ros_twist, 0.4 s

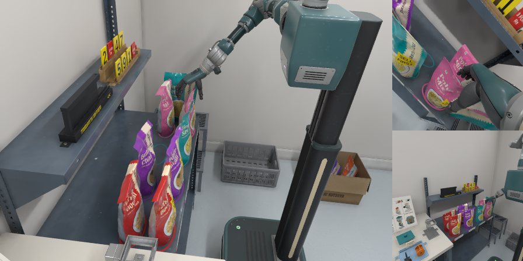R 426 -306 193, 5 1 -100, 96 26 5, 90, tips 15 -6 125, 21 99 126, 4 99 125, -12 100 122, -28 99 105. Base. Camera 316 970 850, 5 -83 -55, -99 -9 5

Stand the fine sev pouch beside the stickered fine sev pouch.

twist: {linear: {x: 0.003, y: -0.001, z: 0.090}, angular: {x: -0.03, y: 0.13, z: -0.03}}
gripper: {position: 0.082}
thumb: {thumb_x: 0.000, thumb_y: 0.008, thumb_z: 0.000}
index: {index_x: 0.000, index_y: -0.007, index_z: 0.001}
middle: {middle_x: 0.000, middle_y: -0.008, middle_z: 0.000}
ring: {ring_x: 0.000, ring_y: -0.005, ring_z: -0.001}
little: {little_x: 0.000, little_y: -0.007, little_z: 0.003}
cmd_vel: {linear: {x: 0.000, y: 0.000}, angular: {z: 0.000}}
